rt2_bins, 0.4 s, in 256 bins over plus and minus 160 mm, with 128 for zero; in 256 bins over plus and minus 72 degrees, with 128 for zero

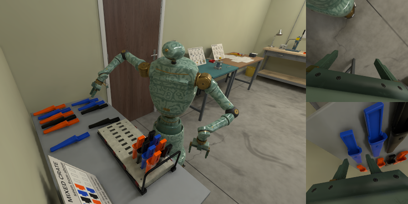R 276 -690 839, 47 -33 -82, 60 80 2, 52. L 338 326 627, 0 0 -100, 0 100 0, 110. Base. Camera 1238 289 1515, -81 -31 -49, -39 92 6

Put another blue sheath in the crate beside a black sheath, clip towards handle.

0 116 129 124 126 128 130 134 128 128 128 128 128 128 0 128 128 128
